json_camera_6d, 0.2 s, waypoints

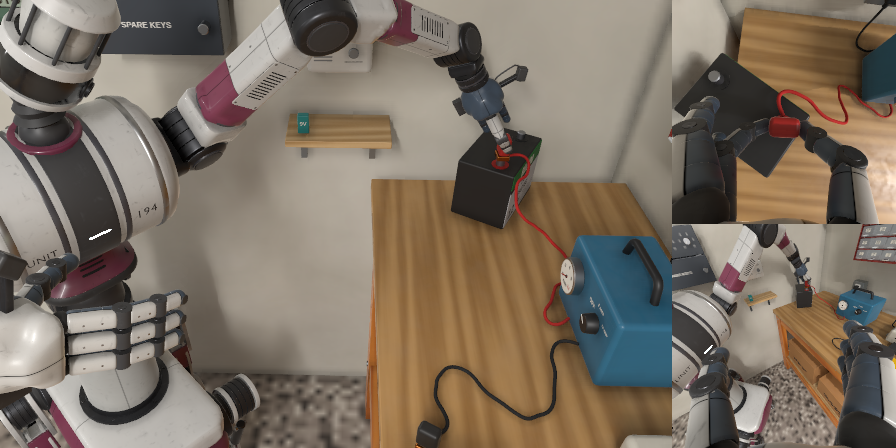R -223 69 590, 48 -30 82, 86 34 -38, 126, tips 0 -75 145, 23 74 147, 0 74 147, -23 74 147. L 341 -170 1191, 52 67 53, -1 62 -78, 27, tips 0 23 144, 23 -78 145, 0 -21 146, -23 -78 145. Camera 810, 0 -78 -63
{"right": {"position": [-0.223, 0.069, 0.590], "rotation": [0.165, -0.891, -0.423, 0.861, 0.339, -0.379], "gripper": 0.126, "thumb": [0.000, -0.075, 0.145], "index": [0.023, 0.074, 0.147], "middle": [0.000, 0.074, 0.147], "ring": [-0.023, 0.074, 0.147]}, "left": {"position": [0.341, -0.170, 1.191], "rotation": [0.852, -0.406, -0.331, -0.008, 0.622, -0.783], "gripper": 0.027, "thumb": [0.000, 0.023, 0.144], "index": [0.023, -0.078, 0.145], "middle": [0.000, -0.021, 0.146], "ring": [-0.023, -0.078, 0.145]}}

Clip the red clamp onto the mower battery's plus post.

{"right": {"position": [-0.224, 0.069, 0.590], "rotation": [0.165, -0.891, -0.423, 0.861, 0.340, -0.379], "gripper": 0.126, "thumb": [0.000, -0.075, 0.145], "index": [0.023, 0.074, 0.147], "middle": [0.000, 0.074, 0.147], "ring": [-0.023, 0.074, 0.147]}, "left": {"position": [0.341, -0.170, 1.191], "rotation": [0.852, -0.406, -0.330, -0.007, 0.622, -0.783], "gripper": 0.024, "thumb": [0.000, 0.023, 0.144], "index": [0.023, -0.079, 0.145], "middle": [0.000, -0.021, 0.146], "ring": [-0.023, -0.079, 0.145]}}
